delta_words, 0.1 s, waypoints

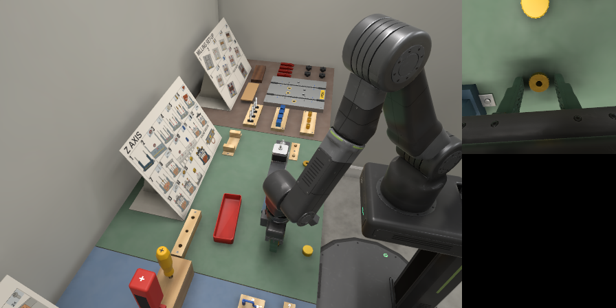R 110 793 500, 0 100 0, -27 0 -96, 44. Base. Camera 811, -1 67 74, 100 2 0

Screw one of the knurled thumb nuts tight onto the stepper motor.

R right 0 tipaway 0 close 40 B500500500
